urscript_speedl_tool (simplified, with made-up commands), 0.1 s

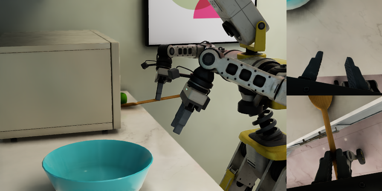R 59 427 1741, -18 92 -36, -8 35 93, 10. L 91 356 1114, -45 89 -1, -3 0 100, 46. Camera 465, 0 23 97, 100 1 0

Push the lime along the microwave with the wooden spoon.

right: speedl(in_tool([0.015, 0.045, -0.014, 0.00, 0.00, 0.00]), a=5)
right: rq_move(255)
left: speedl(in_tool([0.000, 0.000, 0.000, 0.00, 0.00, 0.00]), a=5)
left: rq_move(149)
